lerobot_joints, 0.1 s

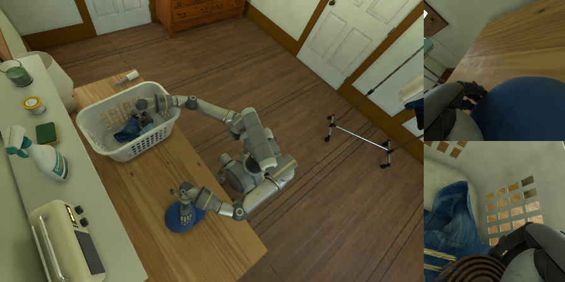R joints 123 64 -81 49 -119 81 -157, 689 -653 188, -32 -4 -95, 70 -68 -20, 24, tips 13 14 104, 20 50 105, 3 50 105, -11 45 102, -23 48 92. L joints 109 8 -83 73 43 -109 116, 759 27 81, 1 1 -100, -53 -85 -1, 81, tips 13 23 96, 18 -103 96, 3 -105 96, -10 -99 98, -24 -94 81. Torso joints 125. Camera 896 205 1347, -39 -33 -86, -80 58 14
{"right_j1.pos": 123.2, "right_j2.pos": 63.7, "right_j3.pos": -80.7, "right_j4.pos": 49.0, "right_j5.pos": -119.4, "right_j6.pos": 80.8, "right_j7.pos": -156.8, "right_grip.pos": 29, "right_thumb_x.pos": 13.2, "right_thumb_y.pos": 13.8, "right_thumb_z.pos": 104.4, "right_index_x.pos": 19.6, "right_index_y.pos": 50.2, "right_index_z.pos": 104.6, "right_middle_x.pos": 2.9, "right_middle_y.pos": 49.9, "right_middle_z.pos": 104.9, "right_ring_x.pos": -10.7, "right_ring_y.pos": 45.4, "right_ring_z.pos": 101.8, "right_little_x.pos": -23.2, "right_little_y.pos": 47.8, "right_little_z.pos": 91.7, "left_j1.pos": 109.4, "left_j2.pos": 8.2, "left_j3.pos": -83.4, "left_j4.pos": 72.8, "left_j5.pos": 43.0, "left_j6.pos": -109.2, "left_j7.pos": 116.1, "left_grip.pos": 100, "left_thumb_x.pos": 13.3, "left_thumb_y.pos": 22.8, "left_thumb_z.pos": 96.3, "left_index_x.pos": 17.6, "left_index_y.pos": -102.9, "left_index_z.pos": 95.8, "left_middle_x.pos": 3.0, "left_middle_y.pos": -104.6, "left_middle_z.pos": 95.8, "left_ring_x.pos": -10.4, "left_ring_y.pos": -98.6, "left_ring_z.pos": 97.7, "left_little_x.pos": -23.7, "left_little_y.pos": -94.3, "left_little_z.pos": 81.2, "t1.pos": 124.5}

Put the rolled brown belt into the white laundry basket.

{"right_j1.pos": 119.6, "right_j2.pos": 63.4, "right_j3.pos": -81.0, "right_j4.pos": 48.5, "right_j5.pos": -118.5, "right_j6.pos": 77.9, "right_j7.pos": -155.8, "right_grip.pos": 11, "right_thumb_x.pos": 13.9, "right_thumb_y.pos": 50.0, "right_thumb_z.pos": 91.4, "right_index_x.pos": 16.5, "right_index_y.pos": 31.2, "right_index_z.pos": 95.7, "right_middle_x.pos": 3.7, "right_middle_y.pos": 38.5, "right_middle_z.pos": 99.4, "right_ring_x.pos": -9.8, "right_ring_y.pos": 40.1, "right_ring_z.pos": 99.3, "right_little_x.pos": -23.2, "right_little_y.pos": 47.8, "right_little_z.pos": 91.7, "left_j1.pos": 109.3, "left_j2.pos": 8.4, "left_j3.pos": -83.2, "left_j4.pos": 72.8, "left_j5.pos": 43.2, "left_j6.pos": -108.9, "left_j7.pos": 115.9, "left_grip.pos": 100, "left_thumb_x.pos": 13.4, "left_thumb_y.pos": 19.6, "left_thumb_z.pos": 97.4, "left_index_x.pos": 17.5, "left_index_y.pos": -99.7, "left_index_z.pos": 97.5, "left_middle_x.pos": 2.9, "left_middle_y.pos": -102.0, "left_middle_z.pos": 96.7, "left_ring_x.pos": -10.4, "left_ring_y.pos": -97.9, "left_ring_z.pos": 98.0, "left_little_x.pos": -23.8, "left_little_y.pos": -94.8, "left_little_z.pos": 80.9, "t1.pos": 124.6}
